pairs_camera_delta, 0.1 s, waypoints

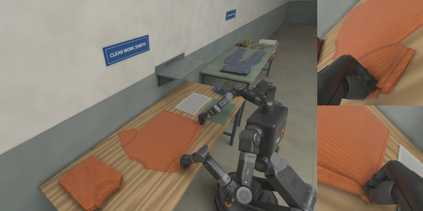R 395 169 1640, 4 84 54, -80 -30 52, 0, tips 13 48 122, 21 50 126, 4 49 124, -12 47 122, -27 49 109. L 196 426 1245, 4 84 54, 80 30 -52, 0, tips 14 -41 125, 21 -50 126, 3 -50 125, -12 -47 122, -27 -49 109. Base. Camera 1045, -5 -85 -53

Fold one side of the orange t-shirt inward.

R: position x=+0 y=+1 z=+1 rotation rx=+0.0 ry=+0.1 rz=-0.1 grip=+1 thumb thumb_x=+6 thumb_y=+30 thumb_z=-18 index index_x=-2 index_y=-22 index_z=-11 middle middle_x=+1 middle_y=-9 middle_z=-5 ring ring_x=+0 ring_y=+0 ring_z=+0 little little_x=+0 little_y=+0 little_z=+0 | L: position x=+0 y=+2 z=+0 rotation rx=-0.1 ry=+0.0 rz=-0.1 grip=+1 thumb thumb_x=+7 thumb_y=-40 thumb_z=-22 index index_x=-3 index_y=+23 index_z=-12 middle middle_x=+1 middle_y=+11 middle_z=-5 ring ring_x=+0 ring_y=+0 ring_z=+0 little little_x=-1 little_y=+0 little_z=+0 | base forward=+0 left=+0 turn_left=+0.0
